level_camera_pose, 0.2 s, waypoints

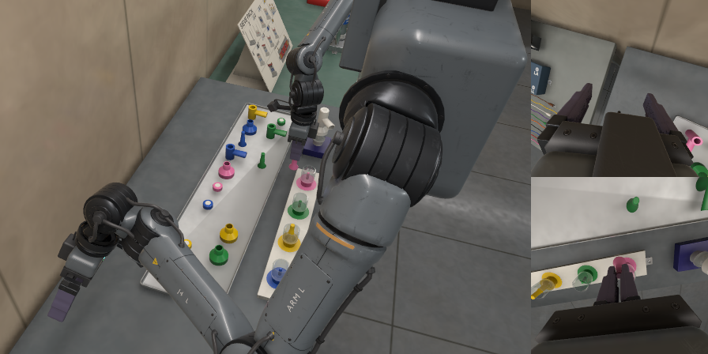R 167 882 1041, 0 100 0, 26 0 96, 11. L -287 788 492, -41 88 -25, 8 31 95, 94. Base. Camera 1010, 6 68 73, 100 -9 0
R542720510500600500526500596011 L428697373459588475508531595094 B500500500

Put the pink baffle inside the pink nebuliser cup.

R550718510500600500526500597000
